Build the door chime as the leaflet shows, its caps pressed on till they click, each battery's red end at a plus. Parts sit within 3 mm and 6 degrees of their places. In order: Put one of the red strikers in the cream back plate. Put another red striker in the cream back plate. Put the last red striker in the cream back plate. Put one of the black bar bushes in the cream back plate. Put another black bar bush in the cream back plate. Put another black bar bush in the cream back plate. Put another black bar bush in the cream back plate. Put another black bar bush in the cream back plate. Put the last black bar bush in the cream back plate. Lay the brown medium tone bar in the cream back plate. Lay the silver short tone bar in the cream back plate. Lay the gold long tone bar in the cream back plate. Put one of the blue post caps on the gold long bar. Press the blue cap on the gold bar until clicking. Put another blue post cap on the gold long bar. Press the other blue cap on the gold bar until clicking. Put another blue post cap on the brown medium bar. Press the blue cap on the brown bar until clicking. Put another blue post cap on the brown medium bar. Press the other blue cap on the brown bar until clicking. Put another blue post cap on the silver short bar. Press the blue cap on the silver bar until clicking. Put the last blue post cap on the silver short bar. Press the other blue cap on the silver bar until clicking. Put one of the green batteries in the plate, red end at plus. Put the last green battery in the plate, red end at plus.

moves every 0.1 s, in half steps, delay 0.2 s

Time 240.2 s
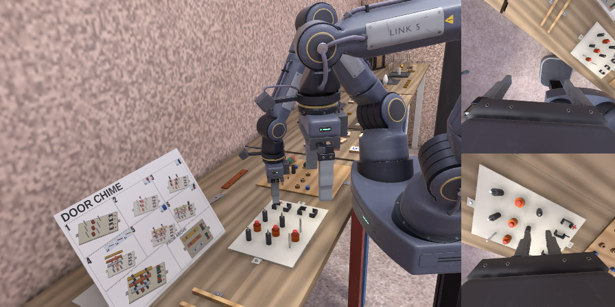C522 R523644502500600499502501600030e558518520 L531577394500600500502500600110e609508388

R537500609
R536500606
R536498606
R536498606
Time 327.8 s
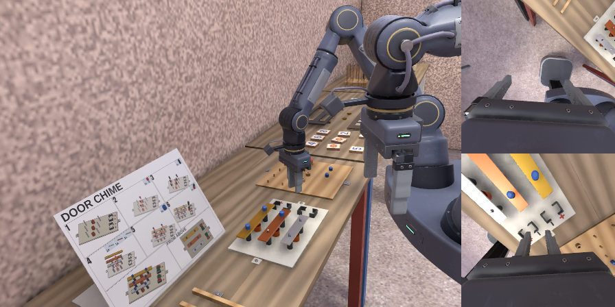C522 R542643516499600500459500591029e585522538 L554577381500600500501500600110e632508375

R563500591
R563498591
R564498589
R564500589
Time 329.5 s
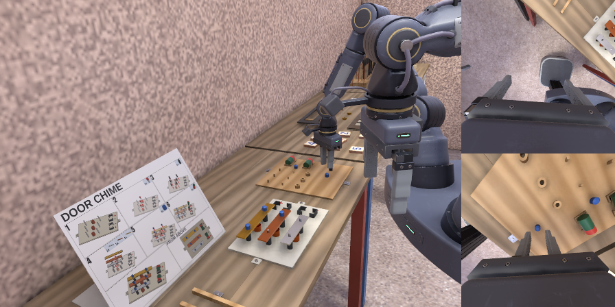C522 R579653570500600500459500591029e609523557 L554577381500600500501500600110e632508375

R501498498
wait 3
R503510497
R503522497
R503534499
R503540499
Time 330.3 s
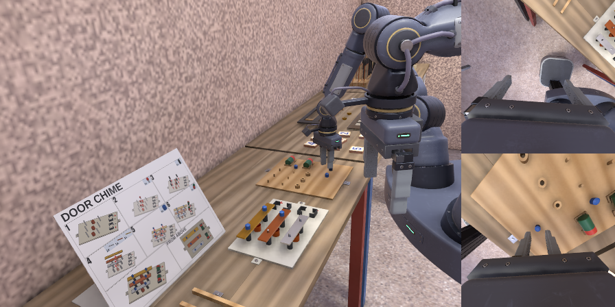C522 R579653570500600500459500591029e609523557 L554577381500600500501500600110e632508375

R501534498
R501526498
R502512501
hold
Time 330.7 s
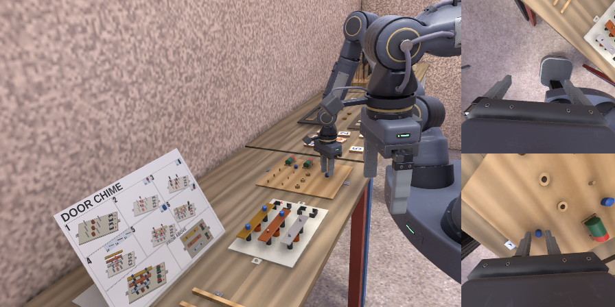C522 R579661569500600500459500591029e603529561 L554577381500600500501500600110e632508375

R503498499
R503498499500500500471
hold
hold
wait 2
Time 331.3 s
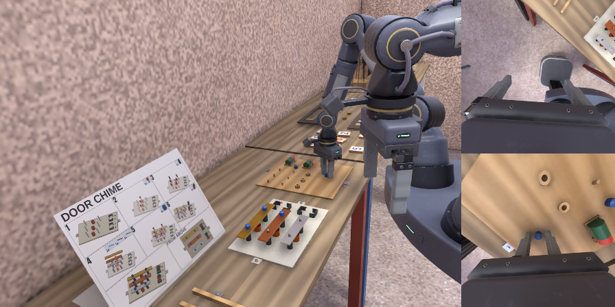C522 R579663569500600500459500591029e602530562 L554577381500600500501500600110e632508375

hold
hold
hold
R503496499
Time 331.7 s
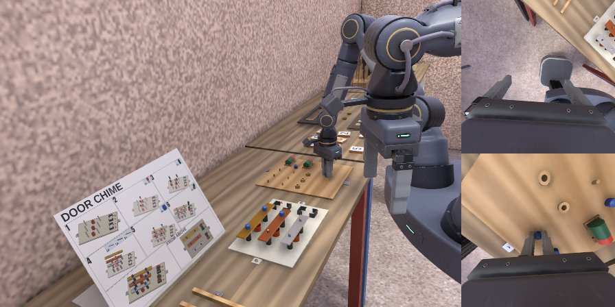C522 R579663569500600500459500591014e602530562 L554577381500600500501500600110e632508375

R503476499
R500452496
R491426484
R479412466
R463426441
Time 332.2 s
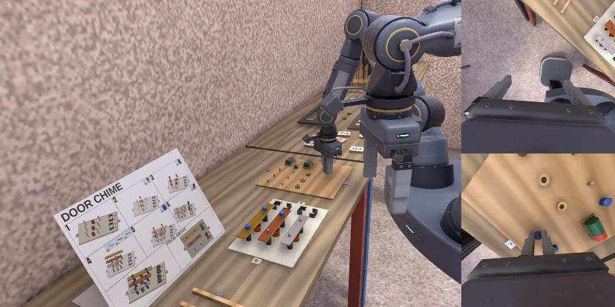C522 R579658569500600500459500591014e606526559 L554577381500600500501500600110e632508375

R449450422
R440474410e481492482
R439492408
R438500405
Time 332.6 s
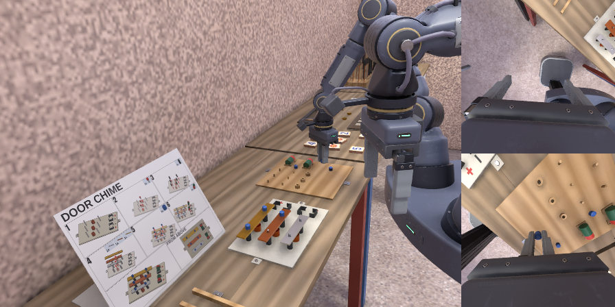C522 R571642557500600500459500591014e611517549 L554577381500600500501500600110e632508375

R438500405
R438498405
R438498405
R439498408
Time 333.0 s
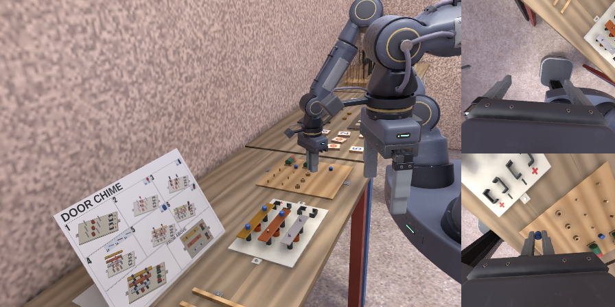C522 R555641534500600500459500591014e597519544 L554577381500600500501500600110e632508375

R438498405
R441500409
R438500405
R437498407
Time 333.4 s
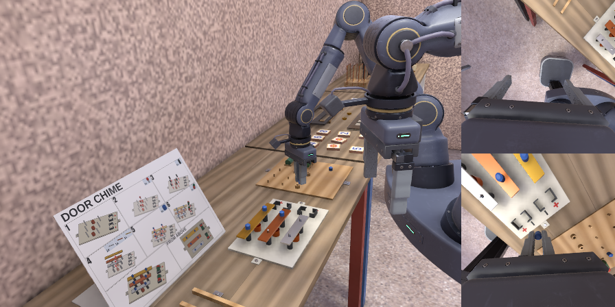C522 R541641514500600500459500591014e583523536 L554577381500600500501500600110e632508375

R438498405
R439500408
R439502408
R440506410e448542446
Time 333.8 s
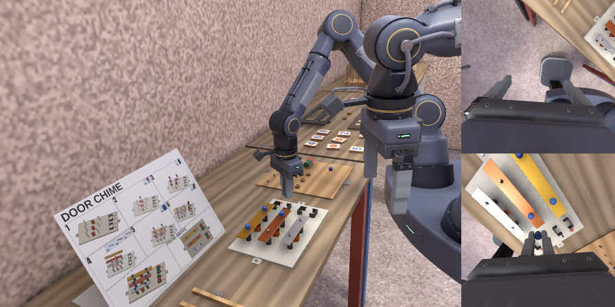C522 R529641496500600500459500591014e574527528 L554577381500600500501500600110e632508375

R444514416e452546447
R460524442e463540458
R479528466e472532472
R494518489
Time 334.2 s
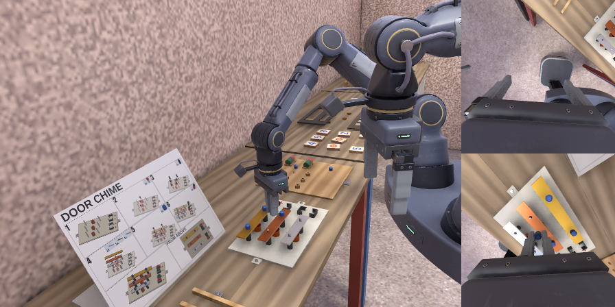C522 R516643476500600500459500591014e562536515 L554577381500600500501500600110e632508375

R501506498
hold
hold
hold
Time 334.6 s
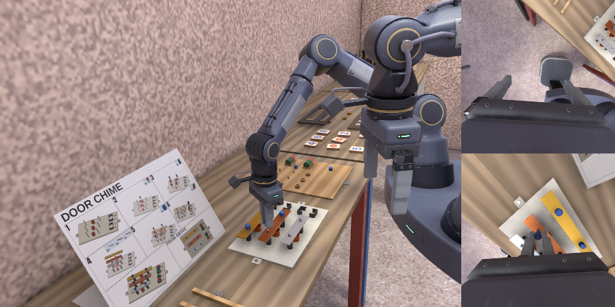C522 R513648471500600500459500591014e559540512 L554577381500600500501500600110e632508375

hold
R501498503
R500498504
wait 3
R504508500
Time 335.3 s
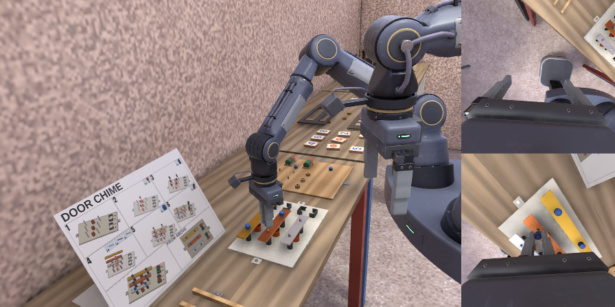C522 R513647471500600500459500591014e559540512 L554577381500600500501500600110e632508375

R505516498
R504518500
R502516501
R502512501
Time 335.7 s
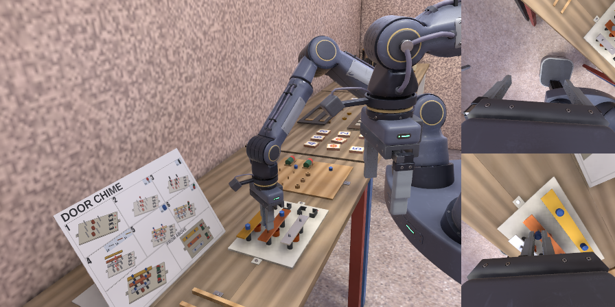C522 R513650471500600500459500591014e558541511 L554577381500600500501500600110e632508375

R502510501
R502506501
hold
hold
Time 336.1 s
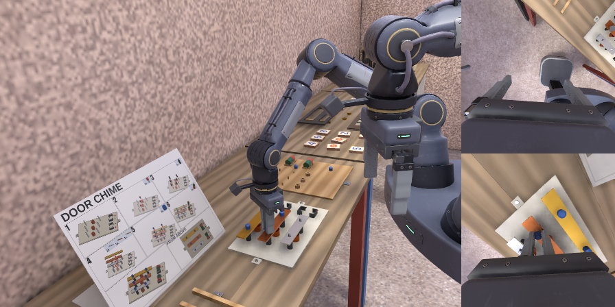C522 R513653471500600500459500591014e557543511 L554577381500600500501500600110e632508375

R502500501500500500510
R502500501500500500507
hold
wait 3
R502496501
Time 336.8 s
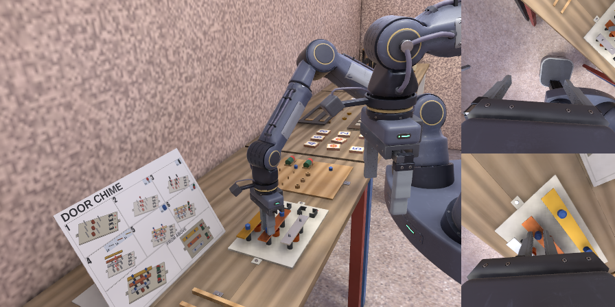C522 R513653471500600500459500591021e557543511 L554577381500600500501500600110e632508375

R502486501
R502476501
R502480501
R502488501
R501494503
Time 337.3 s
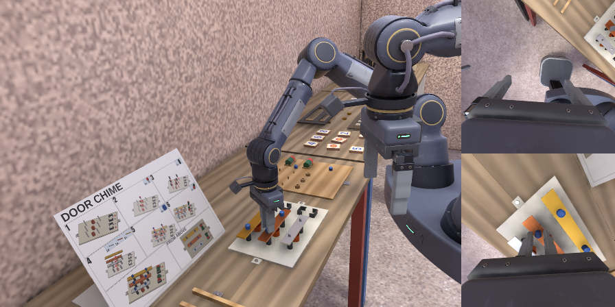C522 R513651471500600500459500591021e558541511 L554577381500600500501500600110e632508375

hold
hold
R502498501500500500479
hold
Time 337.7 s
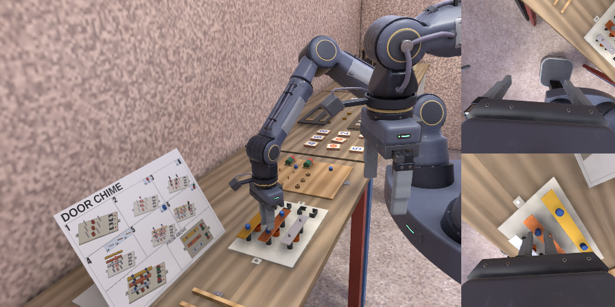C522 R513649471500600500459500591021e558541511 L554577381500600500501500600110e632508375

hold
hold
hold
hold
R502500501
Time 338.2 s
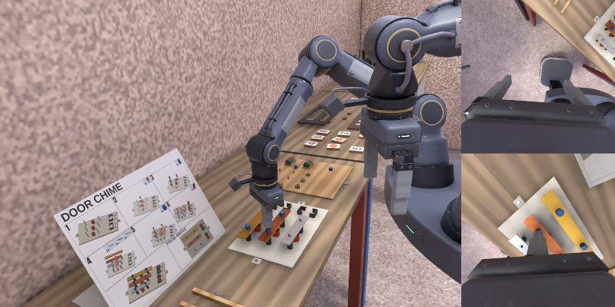C522 R513649471500600500459500591000e558541511 L554577381500600500501500600110e632508375

R502504501
R501510503
R501512503
R504516501
R504522501
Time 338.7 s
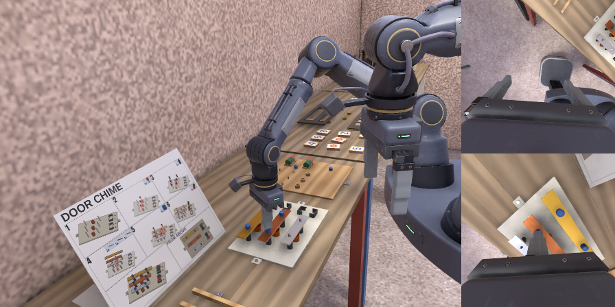C522 R513650471500600500459500591000e558541511 L554577381500600500501500600110e632508375

R504526501
hold
hold
R504504501
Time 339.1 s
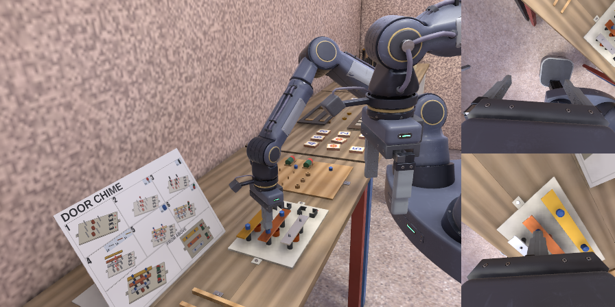C522 R513650471499600500459500591000e558541511 L554577381500600500501500600110e631508375

R506484507500500500529
R520468527500500500500
R537460553
R552472576
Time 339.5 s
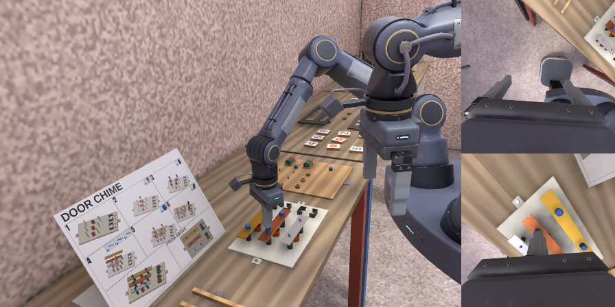C522 R513648472500600500459500591000e559540511 L554577380500600500501500600110e631508375

R558486589
R562494595
R566498596
R566500596e552476559
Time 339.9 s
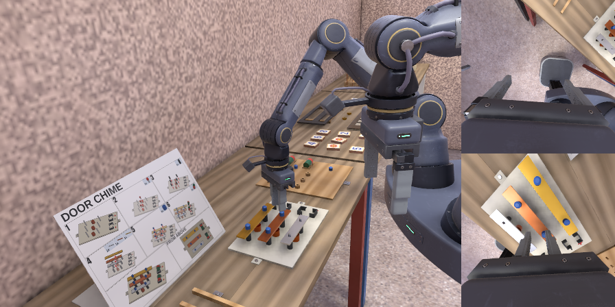C522 R524643489500600500459500591029e568531522 L554577381500600500501500600110e632508375

R562498595e553480557
R564498595
R564500595
R564500595
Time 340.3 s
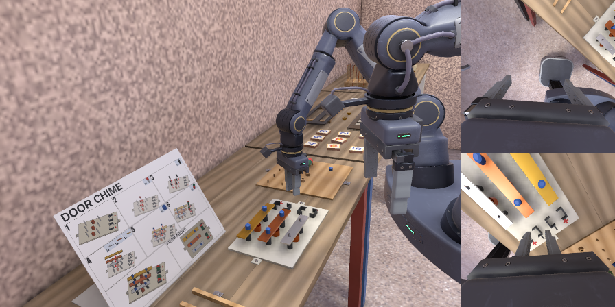C522 R538643510500600500459500591029e580525535 L554577381500600500501500600110e632508375

R563498593
R563498593
R564500595
R563500593
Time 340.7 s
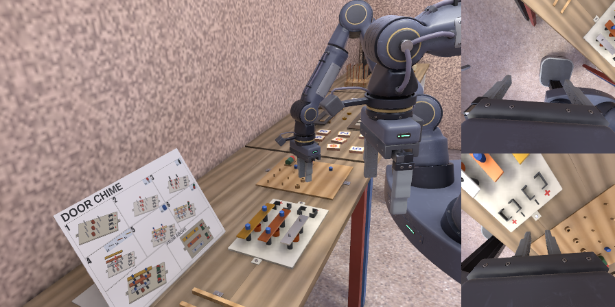C522 R552643531500600500459500591029e593521544 L554577381500600500501500600110e632508375

R563498593
R564498595
R563500593
R563502593
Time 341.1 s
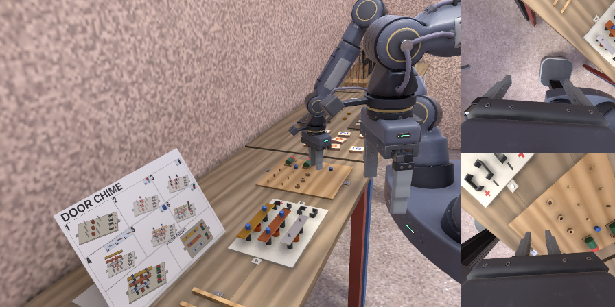C522 R566643552500600499460500591029e606518549 L554577381500600500501500600110e632508375

R562504595
R560514590
R557526584
R540538558
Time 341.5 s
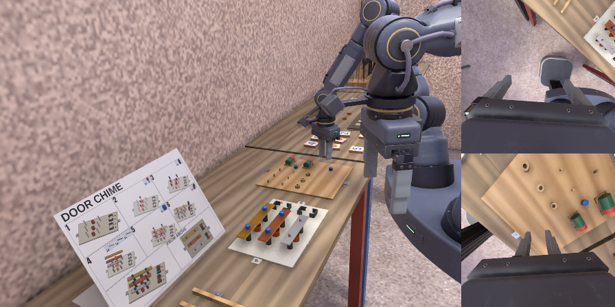C522 R580645575500600499460500591029e615519554 L554577381500600500501500600110e631508375

R520540527
R508524507
R502508501
hold
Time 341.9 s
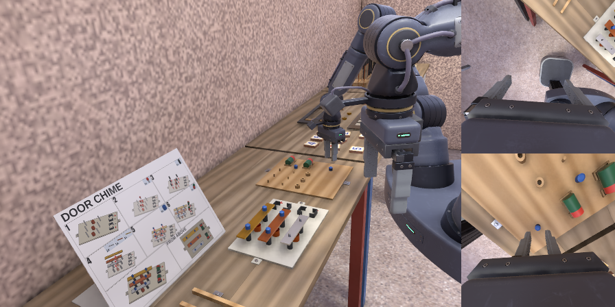C522 R586652583500600499459500591029e615524560 L554577381500600500501500600110e632508375

hold
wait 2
R501498496
hold
R501498498
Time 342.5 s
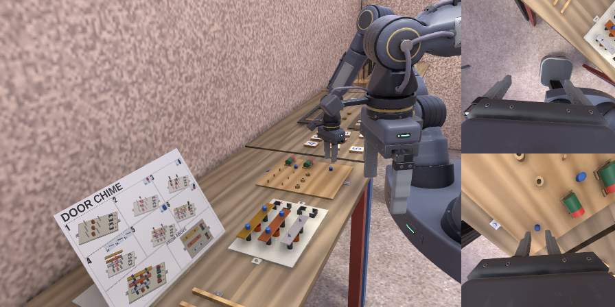C522 R586653583500600500459500591029e614525561 L554577381500600500501500600110e632508375

hold
hold
R503508499
R503522499
R501534498
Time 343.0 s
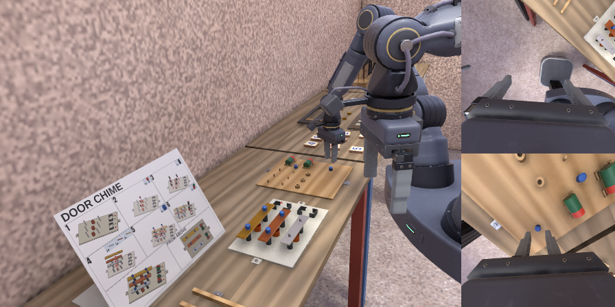C522 R586653583500600500459500591029e614524560 L554577381500600500501500600110e632508375

R501540498
R503534499
R503524499
R503512499
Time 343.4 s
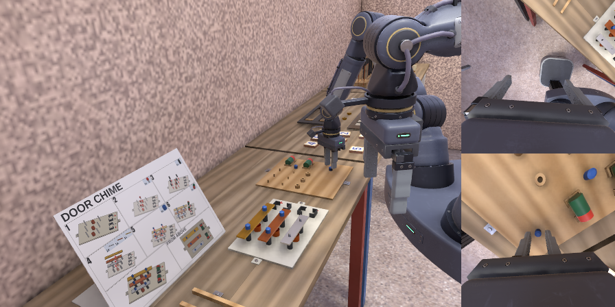C522 R586661583500600500459500591029e611529564 L554577381500600500501500600110e632508375

hold
hold
R501498498500500500471
hold
hold
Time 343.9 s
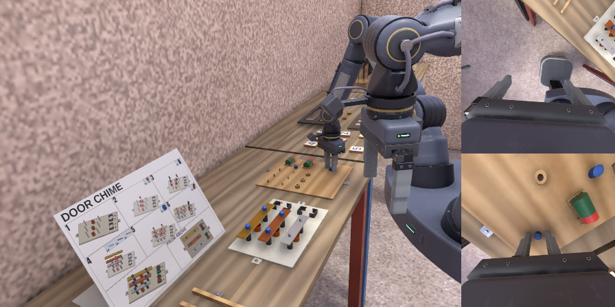C522 R586663583500600500459500591029e609531566 L554577381500600500501500600110e632508375

hold
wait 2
R503496499
R502476501
R501452498
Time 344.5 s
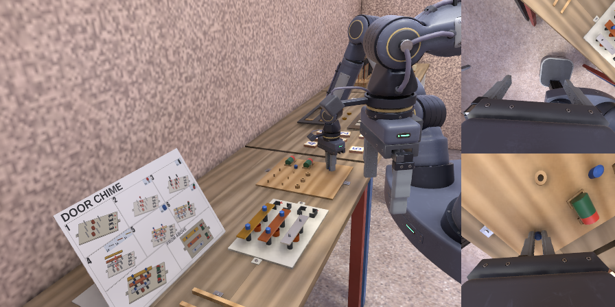C522 R586663583500600500459500591014e609531566 L554577381500600500501500600110e632508375

R500428496
R496416488
R484428459
R468452428
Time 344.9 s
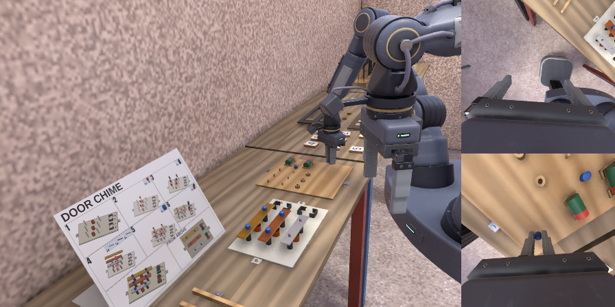C522 R586653582500600500459500591014e614525561 L554577381500600500501500600110e631508375

R456472408
R453488400
R455496401
R454498398e475502492
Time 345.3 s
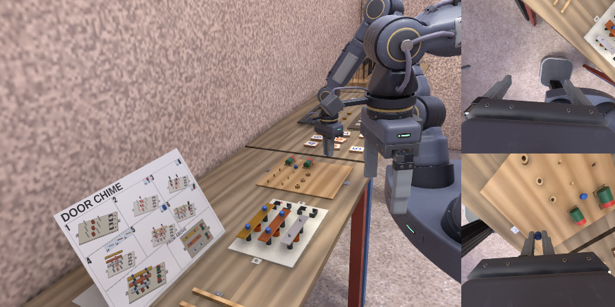C522 R578641566500600500459500591014e615516549 L554577381500600500501500600110e631508375

R454500398
R455500399
R455500401
R453500400
